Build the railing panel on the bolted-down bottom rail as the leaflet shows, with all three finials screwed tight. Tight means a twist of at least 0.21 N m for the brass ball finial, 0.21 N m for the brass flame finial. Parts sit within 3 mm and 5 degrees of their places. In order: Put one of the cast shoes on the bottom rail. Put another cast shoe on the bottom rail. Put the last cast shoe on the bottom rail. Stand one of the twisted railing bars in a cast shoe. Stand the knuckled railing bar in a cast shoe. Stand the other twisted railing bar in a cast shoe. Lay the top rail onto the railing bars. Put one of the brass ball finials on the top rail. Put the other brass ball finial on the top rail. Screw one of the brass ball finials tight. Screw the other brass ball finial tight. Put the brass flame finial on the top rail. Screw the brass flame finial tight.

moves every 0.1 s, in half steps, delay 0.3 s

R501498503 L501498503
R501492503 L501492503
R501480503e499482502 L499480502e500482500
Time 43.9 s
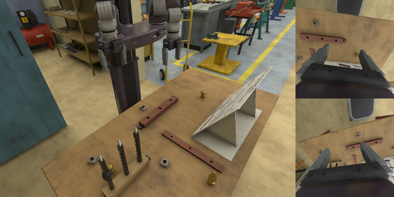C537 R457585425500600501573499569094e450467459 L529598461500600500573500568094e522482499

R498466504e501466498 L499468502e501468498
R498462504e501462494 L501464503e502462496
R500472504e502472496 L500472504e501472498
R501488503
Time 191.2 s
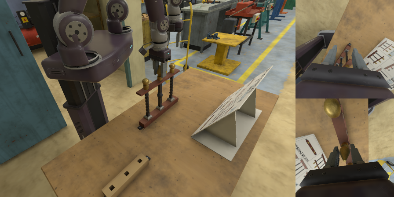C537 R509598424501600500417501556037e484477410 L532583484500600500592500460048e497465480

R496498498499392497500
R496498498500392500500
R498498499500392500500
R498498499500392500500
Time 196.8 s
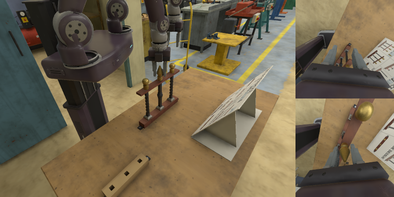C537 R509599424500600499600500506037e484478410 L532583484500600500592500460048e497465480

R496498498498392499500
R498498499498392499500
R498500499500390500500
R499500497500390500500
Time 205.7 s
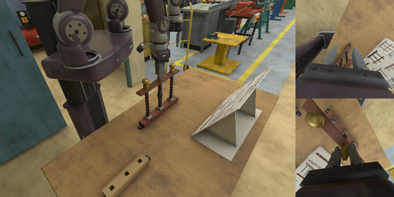C537 R509599424500600499485501599029e484478410 L532583484500600500592500460048e497465480

R498498499503596499500
R498498499503594499500
R498498499503594499500
R498498499501596498500
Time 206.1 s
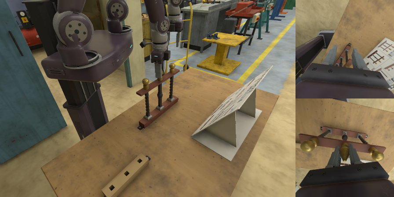C537 R509599424500600499555501584029e484478410 L532583484500600500592500460048e497465480

R498498499501596498500
R498498499502592496500
R498498499502576496500
R498498499501558498500
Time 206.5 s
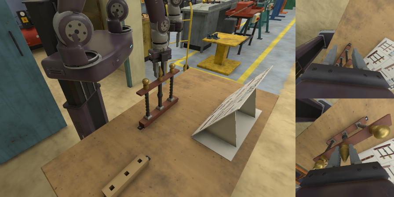C537 R509599424499600499597501526029e484478410 L532583484500600500592500460048e497465480

R498498499501532498500
hold
hold
R498498499501522498500
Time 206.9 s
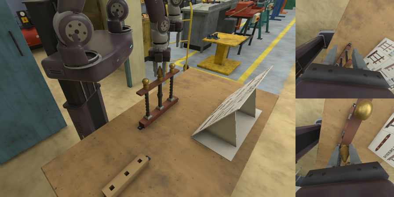C537 R509599424499600499597501474029e484478410 L532583484500600500592500460048e497465480

R498498499501540498500
R498498499501528498500
hold
hold
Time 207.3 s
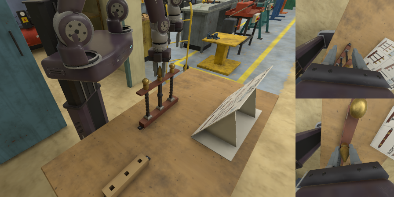C537 R509599424499600499592501462029e484478410 L532583484500600500592500460048e497465480

hold
hold
R498498499501522498500
R498498499501540498500
R498498499501530498500
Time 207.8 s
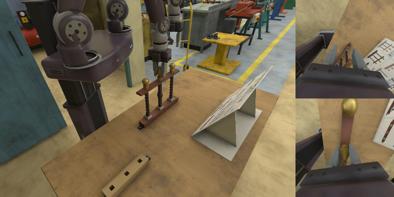C537 R509599424499600500589500455029e484478410 L532583484500600500592500460048e497465480

hold
hold
R498498499500502500517
hold
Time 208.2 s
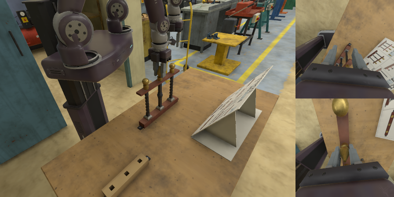C537 R509599424500600500579500439029e483478410 L532583484500600500592500460048e497465480

hold
hold
R497496496
R497476496
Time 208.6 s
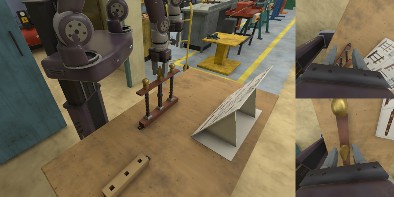C537 R509599424500600500579500439046e484478410 L532583484500600500592500460048e497465480

R496452498
R496436498
R497428496
R495434482
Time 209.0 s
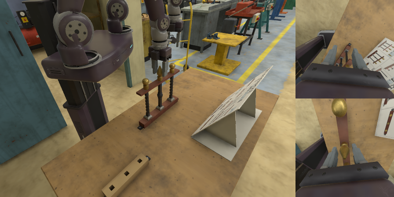C537 R509594424500600500579500439046e481475408 L532583484500600500592500460048e497465480

R493446463500500500500
R492462437
R491476416
R487488405498500499500
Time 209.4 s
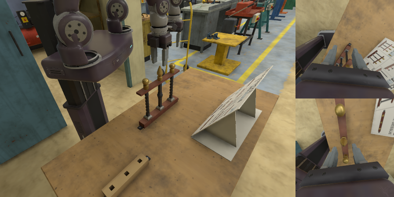C537 R508580420500600500579500439046e472466401 L532583484500600500592500460048e497465480

R486496403
R489502402
R491506403
R489506402
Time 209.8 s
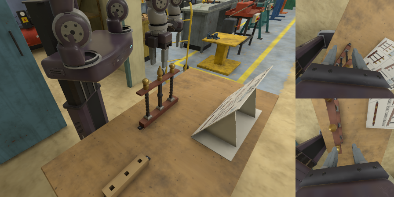C537 R506577401501600501579500439046e467462391 L532583484500600500592500460048e497465480

R488506404
R488508404
R489508402
R489508402
